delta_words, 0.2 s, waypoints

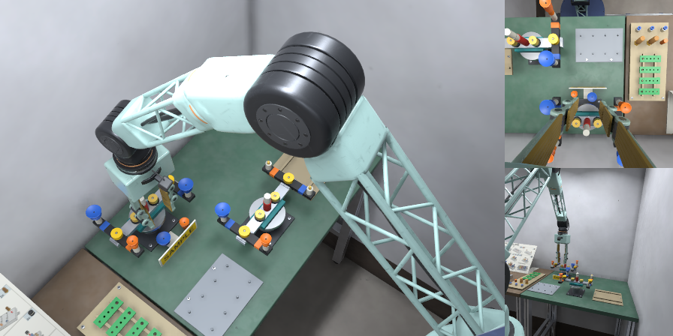R -251 1130 616, 2 100 1, -70 2 -71, 54. Base. Camera 1312, -1 84 55, 100 1 0

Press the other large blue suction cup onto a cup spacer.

R left 10 down 58 near 5 tipnear 1 tipleft 1 B500500500
